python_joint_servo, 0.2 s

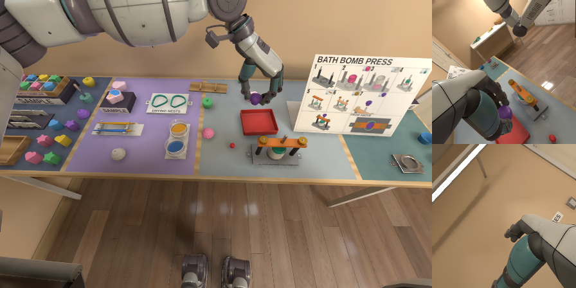R joints 40 51 45 133 73 -62 91, 528 -435 653, 63 78 5, 76 -62 20, 119, tips 21 -14 152, 30 130 154, 6 130 155. L joints 115 33 -89 108 108 -59 -31, 590 -87 238, 0 0 -100, 19 98 0, 28, tips 22 -36 152, 33 -84 154, 8 -85 154. Torso joints 466. Base. Head 4 59. Camera 192 5 590, 52 4 -85, 8 -100 0
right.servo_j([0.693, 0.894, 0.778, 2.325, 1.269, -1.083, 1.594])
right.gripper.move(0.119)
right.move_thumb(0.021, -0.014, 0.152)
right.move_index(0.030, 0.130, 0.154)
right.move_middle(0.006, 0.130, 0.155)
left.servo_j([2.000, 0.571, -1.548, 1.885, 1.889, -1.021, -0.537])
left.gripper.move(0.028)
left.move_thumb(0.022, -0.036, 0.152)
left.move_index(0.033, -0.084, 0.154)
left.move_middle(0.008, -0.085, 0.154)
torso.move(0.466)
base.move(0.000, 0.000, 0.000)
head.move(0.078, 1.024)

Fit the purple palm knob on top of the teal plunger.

right.servo_j([0.690, 0.890, 0.778, 2.325, 1.269, -1.083, 1.590])
left.servo_j([1.998, 0.487, -1.553, 1.900, 1.866, -1.006, -0.496])
left.gripper.move(0.014)
left.move_thumb(0.023, -0.064, 0.142)
left.move_index(0.031, -0.070, 0.150)
left.move_middle(0.008, -0.070, 0.149)
torso.move(0.468)
base.move(0.000, 0.000, -0.001)
